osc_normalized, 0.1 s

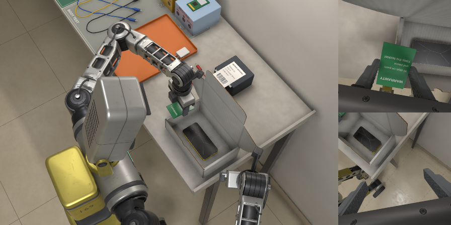R 388 -226 249, 22 36 -91, 84 -54 0, 110. L 381 145 113, -1 1 -100, 1 -100 -1, 58. Base. Camera -2 -502 1450, 22 42 -88, 88 -47 0

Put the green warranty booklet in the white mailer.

[0.000, 0.000, 0.000, 0.000, 0.000, 0.000, -1.00, 0.032, -0.134, 0.001, 0.012, -0.012, 0.038, 0.01, 0.000, 0.000, 0.000]
